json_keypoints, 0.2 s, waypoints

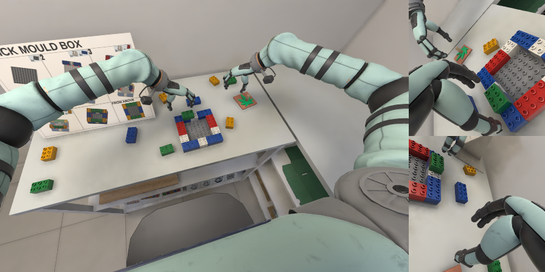R 544 -274 108, 0 1 -100, 60 80 1, 49, tips 13 8 105, 20 70 105, 5 70 105. L 511 -51 97, 0 0 -100, -4 100 0, 65, tips 13 -1 104, 20 -78 105, 6 -78 105. Base. Head -15 53. Camera 140 -22 529, 46 -16 -87, -26 -96 4
{"right": {"points": [544.1, -275.3, 227.7, 523.1, -301.8, 107.5, 564.9, -246.8, 107.9], "thumb": [12.9, 8.2, 104.8], "index": [20.3, 69.8, 105.3], "middle": [5.3, 70.0, 104.9]}, "left": {"points": [511.1, -50.3, 217.5, 509.1, -8.3, 97.4, 512.1, -92.9, 97.6], "thumb": [12.9, -0.8, 104.3], "index": [19.8, -77.9, 105.2], "middle": [5.5, -78.3, 105.0]}, "base": [0.0, 0.0, 0.000], "head": [-0.270, 0.919]}

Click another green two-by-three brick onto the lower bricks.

{"right": {"points": [575.2, -286.6, 227.8, 549.5, -310.9, 107.9, 601.0, -262.3, 107.8], "thumb": [12.8, 7.6, 104.8], "index": [20.3, 70.8, 105.3], "middle": [5.4, 70.3, 105.2]}, "left": {"points": [510.9, -1.0, 226.7, 508.3, 39.9, 106.6, 511.1, -42.3, 106.7], "thumb": [12.4, -2.1, 104.1], "index": [19.8, -76.9, 105.2], "middle": [5.5, -77.1, 104.8]}, "base": [0.0, -0.1, 0.000]}
